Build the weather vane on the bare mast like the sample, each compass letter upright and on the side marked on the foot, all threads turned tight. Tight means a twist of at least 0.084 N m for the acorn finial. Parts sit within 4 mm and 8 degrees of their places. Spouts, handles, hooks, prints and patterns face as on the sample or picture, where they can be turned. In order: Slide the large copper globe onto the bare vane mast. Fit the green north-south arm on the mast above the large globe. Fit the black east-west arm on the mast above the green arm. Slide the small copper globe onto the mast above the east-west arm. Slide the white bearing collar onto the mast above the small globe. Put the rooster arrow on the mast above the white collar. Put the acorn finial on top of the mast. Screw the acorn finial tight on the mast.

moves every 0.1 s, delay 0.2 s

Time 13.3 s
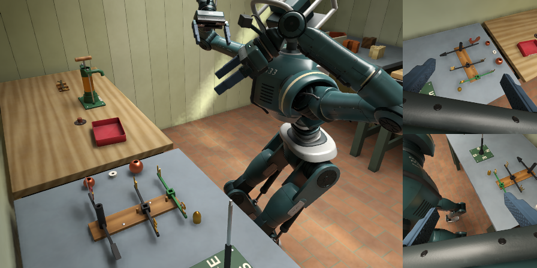C530 R510572551514566426405488471110e506590643 L507570444423563502507504600110e605573409

hold
R500498500 L500498500
R500493500e500493500 L500493500e500493500
R500485500e500485501 L500485500e500485500
R500479500e500479500 L500478500e500478500
R500474500e499476498 L500474500e501474502
R500474500e499476498 L500474500e501475502
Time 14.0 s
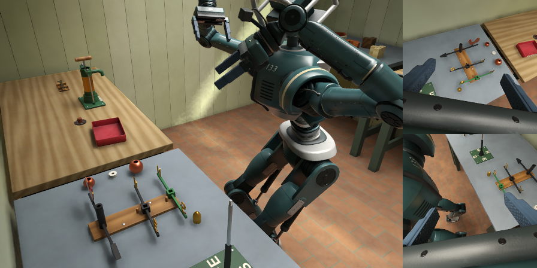C530 R510566551514566426405488471110e505585643 L507565444423563502507504600110e605567409

R500478500e499479499 L500478500e500478501
R500480500e500480500 L500480500e500480500
R500480500e500480500 L500480500e500480500
R500480500e500480500 L500480500e500480500
R500481500e500481500 L500481500e500481499
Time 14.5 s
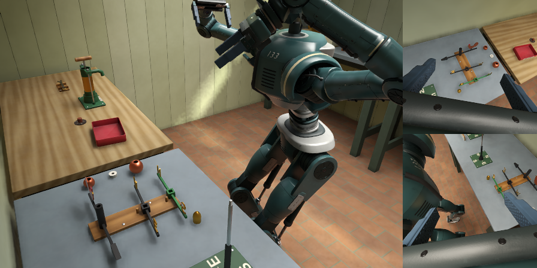C530 R510554551514566426405488471110e505573642 L507552444423563502506504600110e606555410

R500480500e500479500 L500480500e500480499
R500479500e501478501 L500479500e500479499
R500479500e501478501 L500480500e499479499
R500485500e502482503 L500485500e498484497
R500492500e501491502 L500492500
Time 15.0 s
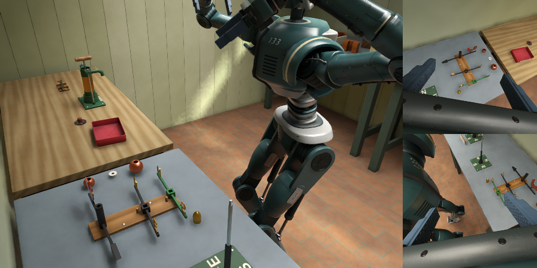C530 R510543551514566426405488471110e505562643 L507541444423563502507504600110e605544409

Re501497501
R500500500
hold
hold
hold
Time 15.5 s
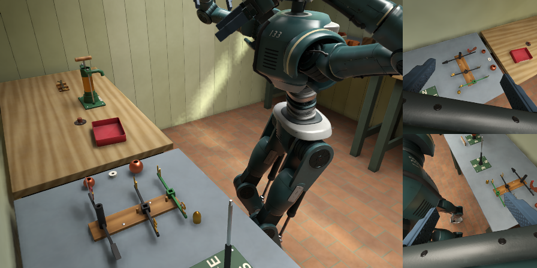C530 R510541551514566426405488471110e506559643 L507539444423563502507504600110e605542409

B500501502
B502505506
B503510511
B505516517
B506521523
B507525528
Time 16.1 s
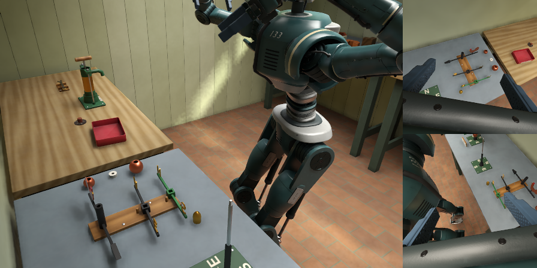C530 R509541545516566426406488468110e502559637 L509539438423563500503504600110e609542406

B508528532
B509531535
B509534538
B509536541
B510538542
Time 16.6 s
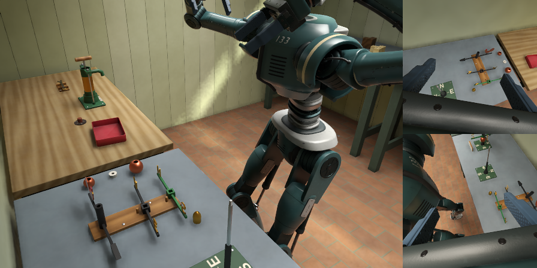C530 R507541520525566429410488457110e489559610 L521539414423563491491504600110e623542393

B510538543
B510538543
B510537542
B510535539
B509533537
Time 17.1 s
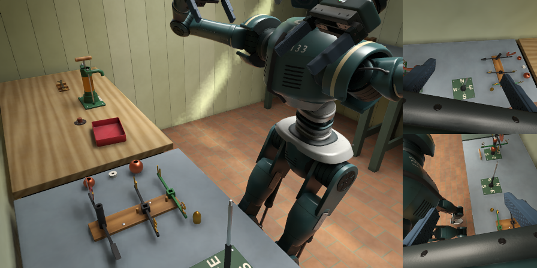C530 R510541487536566434418488444110e478559573 L540539384426563479476504597110e644542380

B508530533
B507526529
B506521525
B505517519
B504512514
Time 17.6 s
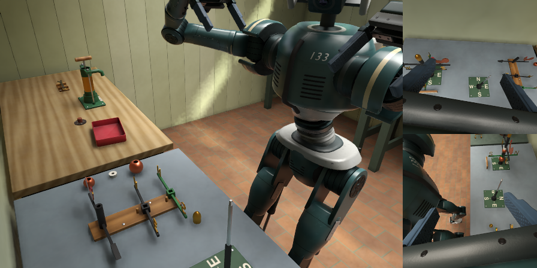C530 R516541463544566439425489434110e473559545 L557539364429563470465504593110e661542373

B502507508
hold
hold
hold
hold
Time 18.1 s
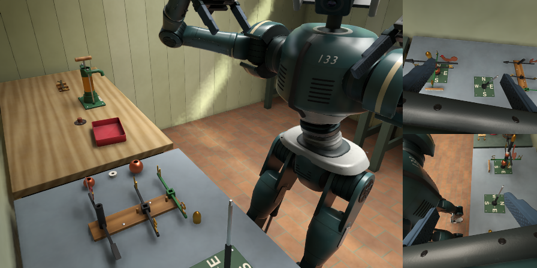C530 R517541458545566440427488432110e473559538 L562539360429563468462504592110e665542372

hold
hold
hold
R493505502500501500465
R485512504
R474521507500502500500
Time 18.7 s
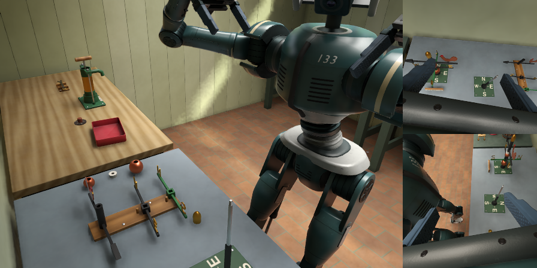C530 R517541458545566440427488432110e473560539 L562539360430563468462504592110e665542372

R464529510501504500500
R456535512501506500500
R451538513501508499500
R450539513501509499500
R449540513502509500500
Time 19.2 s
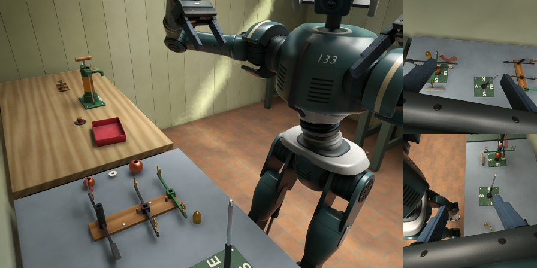C530 R499555462541566437422489438075e479570554 L562539360430563468462504592110e665542372

R449541513502509500500
R450541514502510500500
R453541515502511500500
R456540516502511500500
R458540517502511499500
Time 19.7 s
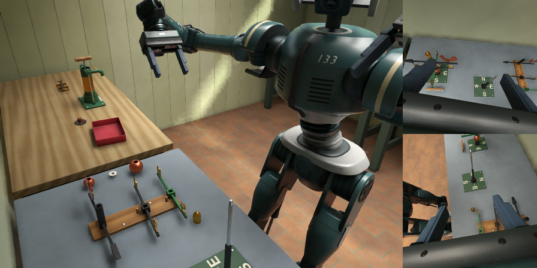C530 R472576469531567433413492452075e488573566 L562539360429563468462504592110e665542372

R462540517501510499500
R466539518501510499500
R469539519501510500500
R471540520502510500500
R473540522502510499500
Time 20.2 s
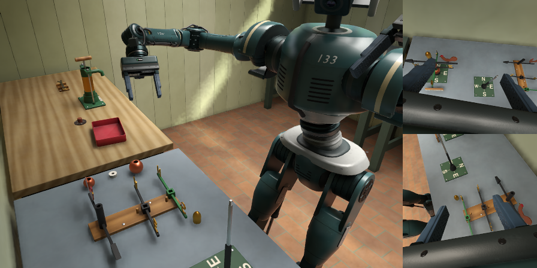C530 R452597478519568429405495469075e492573571 L562539360429563468462504592110e665542372

R477541523501509499500
R481540524501509499500
R484540525501508499500
R487539526501508499500
R490542528501508499500
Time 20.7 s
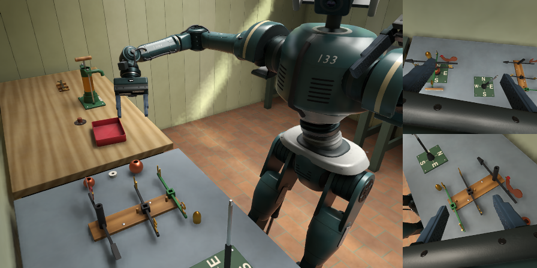C530 R439618490508569428401497486075e495572574 L562539360430563468462504592110e665542372

R492543530501508500500
R492547533501508500500
R493550535501508499500
R494550532501507499500
R494547527501506499500
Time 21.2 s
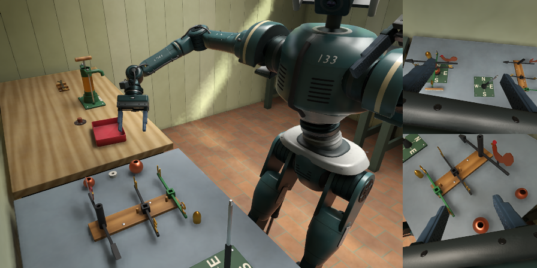C530 R433642506499570428400499500075e496574575 L562539360430563468462504592110e665542372

R495543517501504499500
R497538508501503500500e494518490
R498528501500502500500
R498517497
R500509497
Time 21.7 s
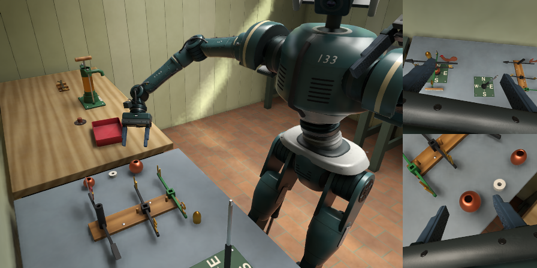C530 R431665516494570429400500509075e493584570 L562539360430563468462504592110e665542372

hold
R500500500
hold
R500500499
R501503495
R503508490
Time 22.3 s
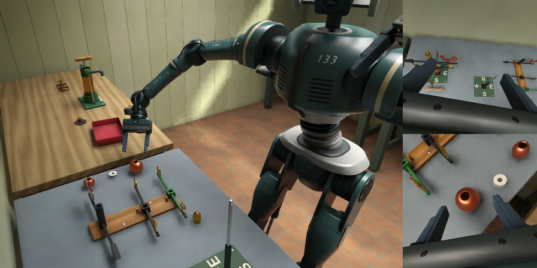C530 R430668515493570429400500510075e493586569 L562539360430563468462504592110e665542372

R504515485
R503520483
R502521485501499499500
R500520490
R499515493500500500500
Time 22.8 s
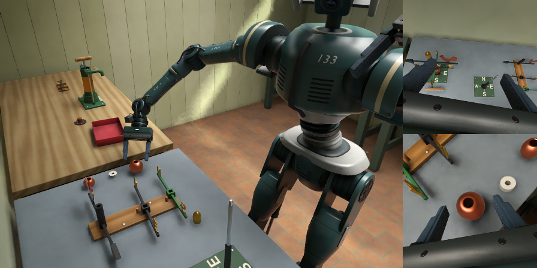C530 R432676508494571429400501509075e491592565 L562539360430563468462504592110e665542372

R500511496
R500505498
hold
hold
R500500500500500500467
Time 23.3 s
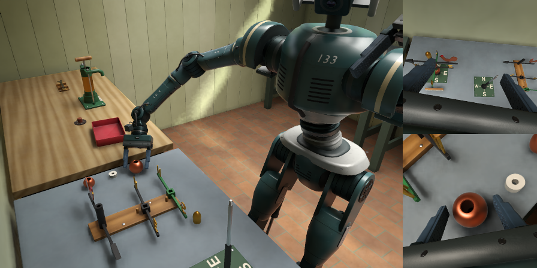C530 R432681506494571429400501509075e491596562 L562539360430563468462504592110e665542372

hold
hold
hold
hold
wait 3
R500499500
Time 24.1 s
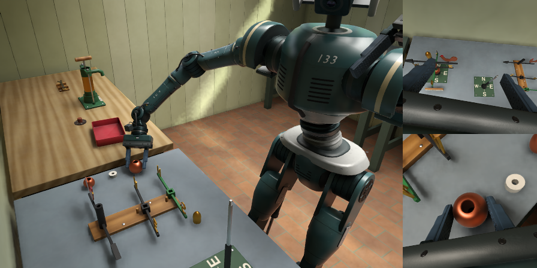C530 R432681506494571429400501509054e491596562 L562539360430563468462504592110e665542372

R500492500
R500483500
R500475500
R500470499
R503466495
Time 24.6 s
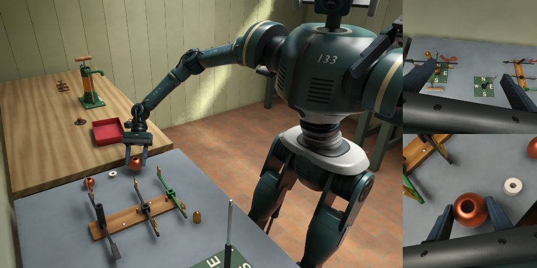C530 R432675506494571430400501509054e491591565 L562539360430563468462504592110e665542372

R508465490500499500500
R514468483499498500500
R519473475499498500500
R526474466500497500500
R531473459500496500500
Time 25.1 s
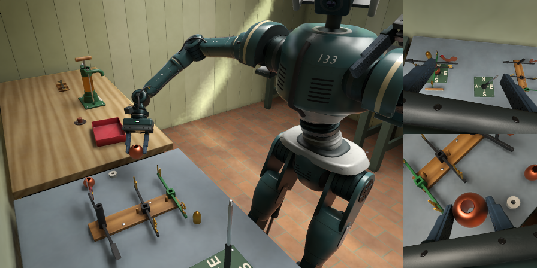C530 R437658499496571429400501507054e494580572 L562539360430563468462504592110e665542372

R534472456499496500500
R535472455499496500500
R535472455499495499500
R535472455499494499500
R535472455500494500500
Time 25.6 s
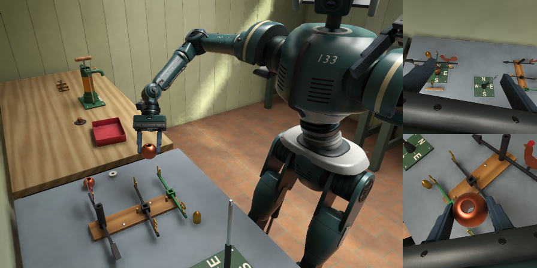C530 R455644476501570429400500499054e494576572 L562539360430563468462504592110e665542372

R536471454500495500500
R535471455499495499500e484508480
R535471455499494499500
R535472455500494500500
R536473455500495500500
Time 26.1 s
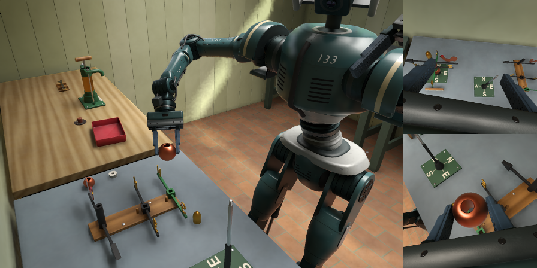C530 R474628452509570429401501488054e486581563 L562539360430563468462504592110e665542372

R536472455499495500500
R535472455499495500500
R536472454500495500500
R537474454500496500500
R536477455500496500500e487499440
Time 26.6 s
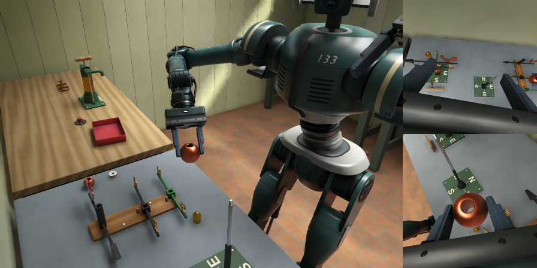C530 R493614428515570430402500479054e475587540 L562539360430563468462504592110e665542372

R534480457499496500500e492497442
R530484462e496496450
R525490469
R518494478500499500500
R511497486
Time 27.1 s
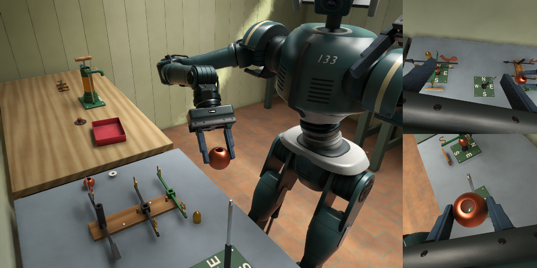C530 R510604407519570431403500474054e471586512 L562539360430563468462504592110e665542372

R505499493
hold
hold
R500500500
R500500499
R500500492
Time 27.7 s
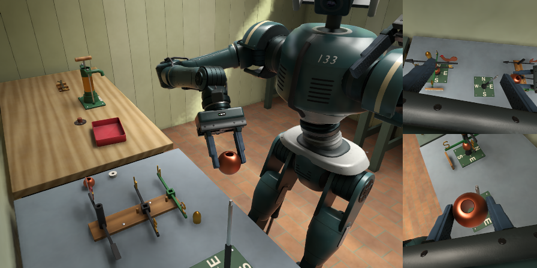C530 R513604403520570431404500473054e472586506 L562539360430563468462504592110e665542372

R500500483
R501500472501500500500
R501500466
R500504469
R500510477500500501500
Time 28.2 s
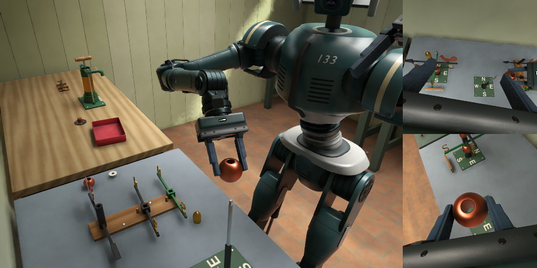C530 R514604392520571432404501473054e474585496 L562539360430563468462504592110e665542372

R500517488
R500521496
R500522500
R500522500
R500528500
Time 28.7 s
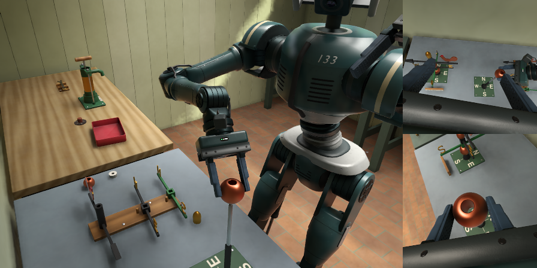C530 R514613386519571432404500473054e476589491 L562539360430563468462504592110e665542372

R500536500
R500543500
R500546500
R501544500
R501539500e507515502
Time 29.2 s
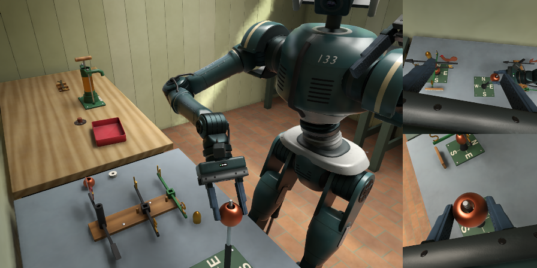C530 R513632386519571432404501473054e479599494 L562539360430563468462504592110e665542372

R500530500
R500522500
R500523500
R500528500
R500543500
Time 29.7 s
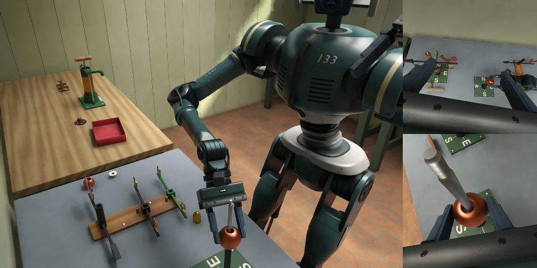C530 R514647385519570432404500473054e482605495 L562539360430563468462504592110e665542372

R501545498
R502538499500499500500
R502531499
R502522499
R502513498
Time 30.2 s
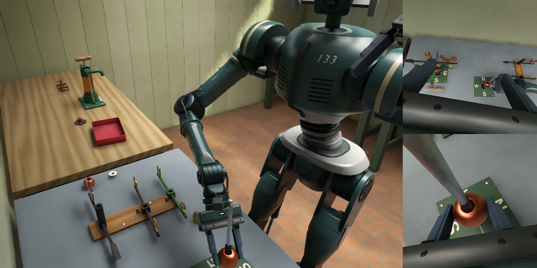C530 R513668385520571433404501473054e488614494 L561539360430563468462504592110e665542372

R502505498
hold
hold
R500500500500500500500
hold
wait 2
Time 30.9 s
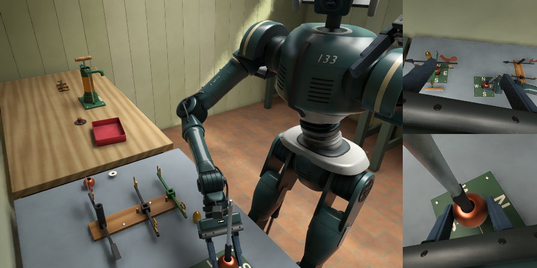C530 R513672385520571432404501473054e489615494 L562539360430563468462504592110e665542372

R500500500
hold
hold
hold
R500500500500500500518
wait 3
R500499501
R499495506
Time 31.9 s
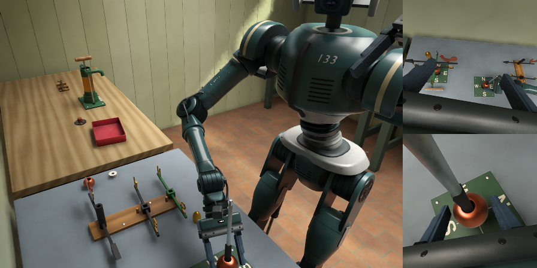C530 R513672385520571432404501473072e489615494 L562539360430563468462504592110e665542372

R497491513
R493486521
R488483525501503500500
R480484526502513500500
R474487524502523500460
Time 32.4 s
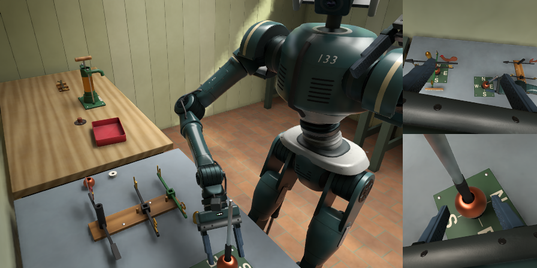C530 R511667392519571432404500473072e485613503 L562539360430563468462504592110e665542372

R471492519502529500460
R470495514503532500460
R471497512503533500463e512514502
R473498511503532499500
R476500513503532499500e507507492
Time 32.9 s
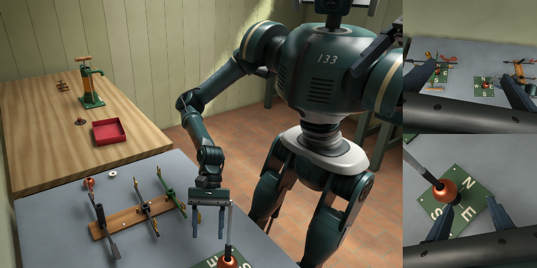C530 R497662403488574434402501519047e489619512 L562539360429563468462504592110e665542372

R479500515503532499500e491489486
R480499517502532499500e482477483
R481499520502533498500e487481483
R485500521502533497500e496490485
R489500522502532497500e496490484
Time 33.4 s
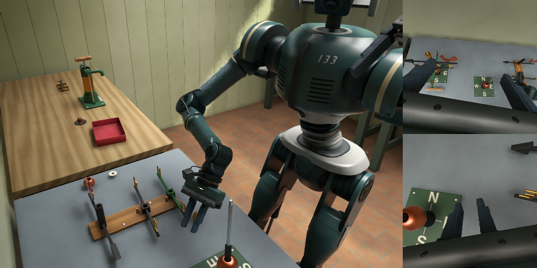C530 R485662411456578455429501570024e486615506 L562539360430563468462504592110e665542372

R490500523502532497500e493485483
R491500523501532497500e492483483
R492499523501532497500e493482484
R495499524501532497500e494482486
R496499525500532497500e494482488
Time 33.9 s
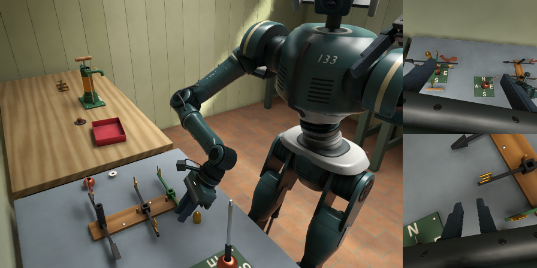C530 R479662423444582488481501598024e482607498 L562539360430563468462504592110e665542372

R497500525499532497500e493482492
R498500525499532497500e493482494
R498500526499532497500e493484498
R499500527498532497500e495494505
R499502528498532497500e498504511
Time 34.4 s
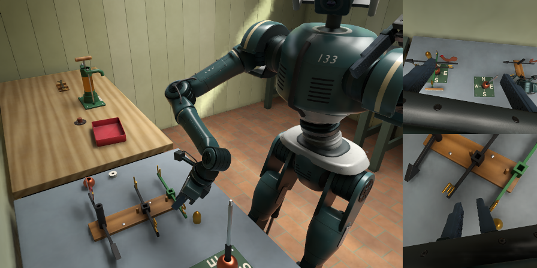C530 R478661436451585520538501592024e479598494 L562539360430563468462504592110e665542371

R499505528498531497500
R498508528498530498500
R498512525498525498500
R498514520498519499500
R498514514499511500500
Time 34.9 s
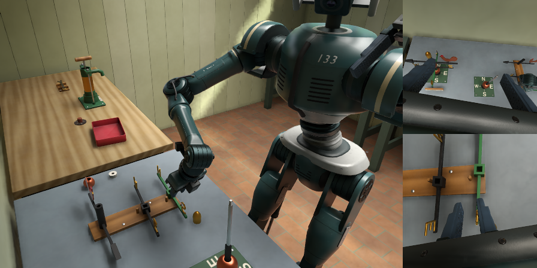C530 R477664451473588539582500557024e478602503 L562539360430563468462504592110e665542372

R498512508500505500500
R499507503
hold
hold
R500501500
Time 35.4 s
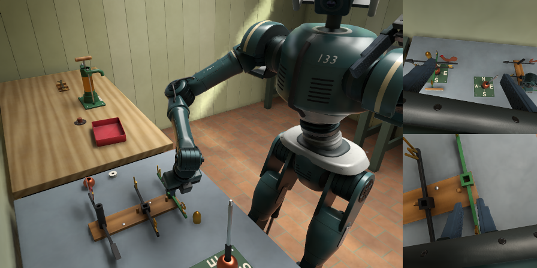C530 R476669456479589541590500544024e479604506 L562539360430563468462504592110e665542372

R498508502
R497516505500499499500
R496523508
R496525509
R497522508
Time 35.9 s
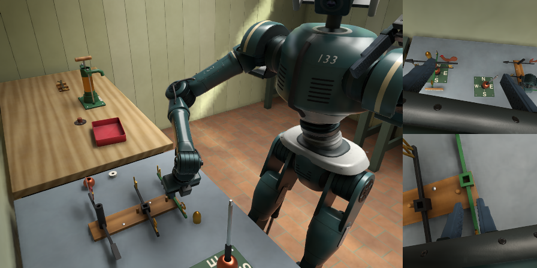C530 R475675458480589541589499545024e480606507 L562539360430563468462504592110e665542372

R498515504
R499508502
hold
hold
hold
